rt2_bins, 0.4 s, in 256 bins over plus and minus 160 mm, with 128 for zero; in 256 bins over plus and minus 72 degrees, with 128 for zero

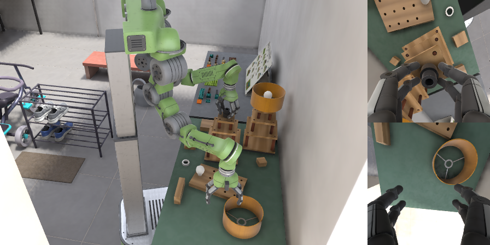R 251 -514 228, 0 0 -100, 98 -21 0, 104, tips 18 -60 147, 18 60 147, -18 60 146, -18 -60 147. L 409 -6 281, 0 0 -100, -63 77 0, 36, tips 19 26 147, 18 -26 147, -18 -26 147, -18 26 147. Base. Camera -65 -1324 1228, 15 79 -59, 98 -18 1

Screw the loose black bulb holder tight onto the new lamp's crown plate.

0 128 128 128 128 128 128 42 128 128 128 128 128 128 128 128 128 128 128 128 128 128 128 128 128 179 182 128 128 128 128 128 128 128 128 128 128 128 128 128 128 128
